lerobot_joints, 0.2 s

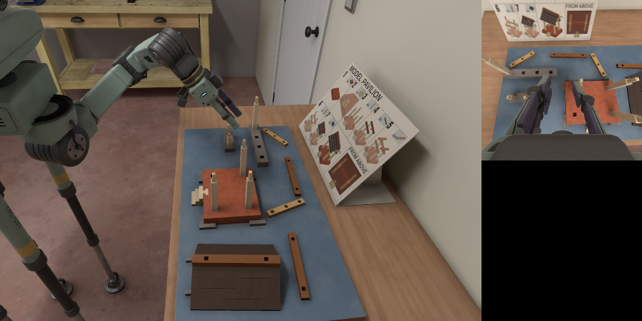R joints -70 98 53 127 93 93 123, 685 32 220, 62 -2 -78, -3 -100 1, 38. Torso joints 601. Base. Camera 614 -676 670, 11 76 -65, 99 -11 3
{"j1.pos": -69.9, "j2.pos": 98.4, "j3.pos": 52.6, "j4.pos": 126.7, "j5.pos": 93.0, "j6.pos": 93.2, "j7.pos": 123.5, "grip.pos": 32, "t1.pos": 601.1, "forward.pos": 0.0, "left.pos": 0.0, "turn_left.pos": 0.0}

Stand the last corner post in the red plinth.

{"j1.pos": -73.9, "j2.pos": 95.1, "j3.pos": 53.7, "j4.pos": 123.1, "j5.pos": 94.2, "j6.pos": 91.8, "j7.pos": 132.5, "grip.pos": 32, "t1.pos": 601.1, "forward.pos": 0.1, "left.pos": 0.0, "turn_left.pos": 0.0}
